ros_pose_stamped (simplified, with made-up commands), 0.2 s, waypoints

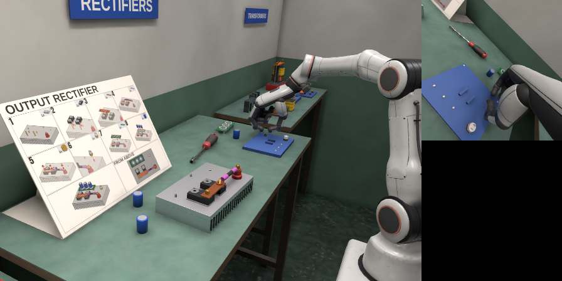R 567 -300 27, 0 -1 -100, 95 31 0, 4, tips 24 49 155, 25 85 157, 9 62 105, -14 57 94, -30 55 85. Base. Camera 155 950 476, 43 -83 -36, -88 -48 6
pose: {position: {x: 0.5673, y: -0.2999, z: 0.0270}, orientation: {x: 0.587, y: 0.810, z: -0.002, w: 0.003}}
gripper: {position: 0.0036}
thumb: {thumb_x: 0.0242, thumb_y: 0.0485, thumb_z: 0.1551}
index: {index_x: 0.0254, index_y: 0.0847, index_z: 0.1566}
middle: {middle_x: 0.0092, middle_y: 0.0621, middle_z: 0.1054}
ring: {ring_x: -0.0140, ring_y: 0.0571, ring_z: 0.0942}
little: {little_x: -0.0300, little_y: 0.0552, little_z: 0.0846}
base: {forward: 0.0000, left: 0.0000, turn_left: 0.000}

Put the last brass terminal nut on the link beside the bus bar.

pose: {position: {x: 0.5660, y: -0.2969, z: 0.0191}, orientation: {x: 0.569, y: 0.822, z: -0.002, w: 0.003}}
index: {index_x: 0.0254, index_y: 0.0843, index_z: 0.1565}
middle: {middle_x: 0.0091, middle_y: 0.0622, middle_z: 0.1057}
ring: {ring_x: -0.0140, ring_y: 0.0572, ring_z: 0.0943}
little: {little_x: -0.0304, little_y: 0.0552, little_z: 0.0842}
base: {forward: 0.0000, left: 0.0001, turn_left: 0.000}
